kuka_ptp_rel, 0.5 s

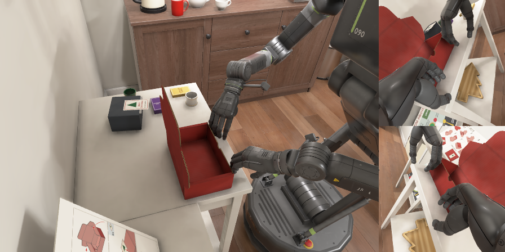R joints 14 27 -32 104 46 -51 -20, 437 -73 811, 16 19 -97, 62 74 25, 36, tips 15 21 124, 21 73 126, 4 73 125, -12 73 121, -27 75 109. L joints 25 42 -50 104 50 -36 -7, 436 99 811, 17 -20 -97, -62 74 -26, 36, tips 15 -22 125, 21 -73 126, 4 -73 126, -12 -73 122, -27 -75 109. Torso joints 342. Base. Camera 736 518 1444, -20 -71 -68, -96 27 0

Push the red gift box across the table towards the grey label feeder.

R: PTP_REL {A1 5.22, A2 -1.78, A3 -0.72, A4 -6.92, A5 3.21, A6 0.34, A7 -3.09}
L: PTP_REL {A1 5.16, A2 -2.76, A3 -1.42, A4 -7.18, A5 6.00, A6 0.01, A7 -5.27}
L: GRIP(36.5)
